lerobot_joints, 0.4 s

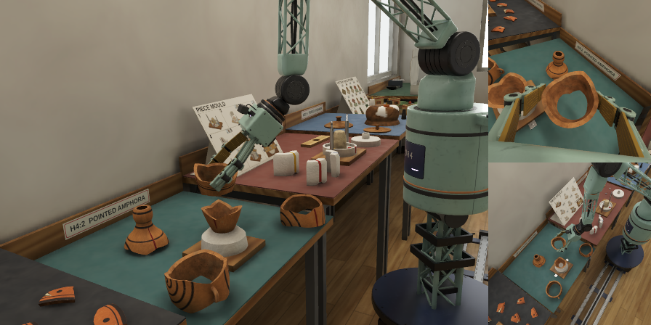R joints -12 48 129 13 -43 -5, 841 125 884, 72 0 -70, 5 -100 5, 125. Torso joints 158. Base. Camera 924 1305 1235, -14 -96 -26, -99 16 -5
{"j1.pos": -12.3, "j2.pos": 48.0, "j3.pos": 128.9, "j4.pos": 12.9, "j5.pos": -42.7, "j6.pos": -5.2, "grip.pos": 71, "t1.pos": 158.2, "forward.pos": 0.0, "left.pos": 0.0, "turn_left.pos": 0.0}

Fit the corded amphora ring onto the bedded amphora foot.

{"j1.pos": -7.4, "j2.pos": 44.2, "j3.pos": 128.1, "j4.pos": -19.4, "j5.pos": -38.2, "j6.pos": 9.4, "grip.pos": 66, "t1.pos": 158.2, "forward.pos": 0.0, "left.pos": 0.1, "turn_left.pos": 0.0}
